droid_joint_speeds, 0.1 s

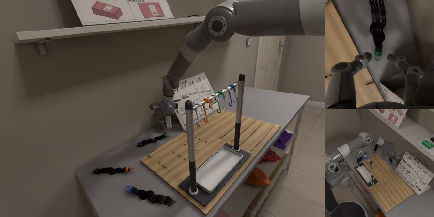R joints 10 79 -13 57 22 43 -5, 787 -177 77, 23 7 -97, 72 -68 12, 40, tips 0 -32 176, 30 124 157, 0 30 178, -30 122 159. Torso joints 989. Base. Camera 314 541 588, 49 -76 -42, -86 -49 -12

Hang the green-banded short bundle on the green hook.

[-0.06, 0.11, -0.15, -0.20, 0.00, 0.24, 0.33, 0.72, 0.000, -0.010, 0.000, 0.000, 0.000, 0.000, 0.000, 0.010, 0.000, 0.000, 0.000, 0.000, -0.001, 0.000, 0.000, 0.00]
